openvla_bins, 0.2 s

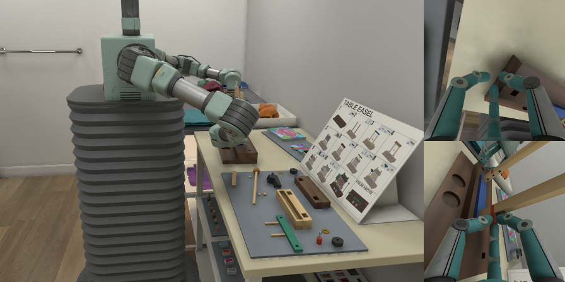R 118 -25 1497, 36 -2 93, 87 -36 -34, 7, tips 0 -12 145, 10 6 146, -10 5 146. L 98 -72 1789, -1 97 24, 90 11 -42, 20, tips 0 18 147, 16 -9 147, -14 -9 146. Base. Camera 571, 2 -94 -33

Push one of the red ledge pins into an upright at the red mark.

128 128 128 128 128 128 19 128 128 128 128 128 128 128 128 128 128 128 128 128 128 128 46 128 128 128 128 128 128 127 128 128 128 128 128
